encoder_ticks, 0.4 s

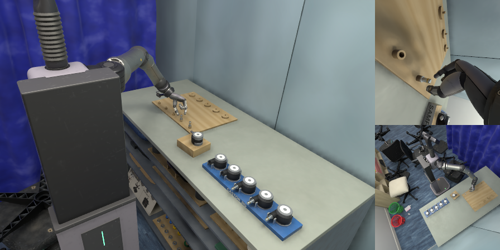R joints 97 44 -14 53 -48 -60 79, 286 -606 60, -55 15 -82, -26 -97 0, 14, tips 12 21 105, 12 58 106, 5 37 62, -9 34 55. Torso joints 800. Base. Camera -814 129 763, 70 -50 -51, -56 -83 4
3150,2549,1887,2653,1507,1370,2948,14,12,21,105,12,58,106,5,37,62,-9,34,55,800,0,0,2048

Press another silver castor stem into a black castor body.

3086,2548,1918,2608,1526,1372,2945,11,12,23,104,12,55,105,5,37,61,-9,34,55,800,0,0,2048
